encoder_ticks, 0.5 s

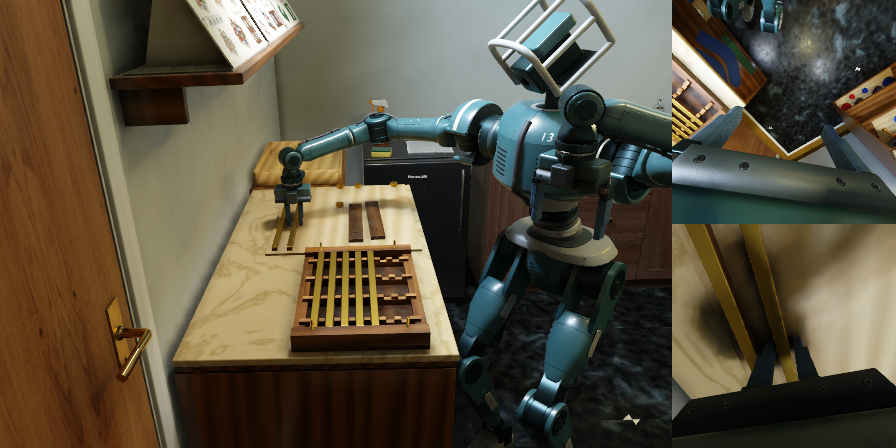R joints 68 79 -79 65 91 -79 -65, 403 -624 23, 0 0 -100, -77 64 0, 26. L joints 122 57 -94 102 -68 108 -132, 410 281 300, -1 0 -100, 0 100 0, 110. Torso joints 377. Base. Camera 1290 758 708, -56 -73 -39, -78 62 -4
2824,2951,1152,2789,3082,1151,1307,26,3432,2698,977,3211,1277,3280,546,110,377,0,0,2048

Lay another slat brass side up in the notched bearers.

2823,2950,1152,2788,3082,1150,1307,0,3432,2698,977,3210,1277,3280,546,110,377,0,0,2048
